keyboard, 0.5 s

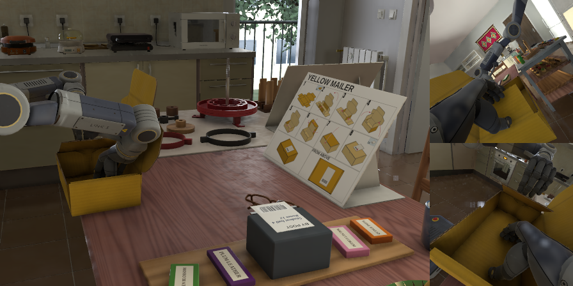R -272 450 1043, -24 97 -10, -49 -3 87, 72, tips 15 3 124, 21 90 126, 4 90 125, -13 93 121, -27 92 108. L -356 354 1164, 24 84 -48, -37 54 76, 44, tips 15 -17 125, 21 -77 125, 4 -76 125, -13 -76 122, -28 -79 109. Base. Camera 1219, 0 30 96, 100 -1 0

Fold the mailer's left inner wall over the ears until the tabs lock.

R> middle 0 1 1 ring 0 -2 0 L> a7 f15 w8 k6 l3 z22 thumb 0 10 -1 index 0 -8 0 middle 0 -5 0 ring 0 -6 0 little 0 -5 0
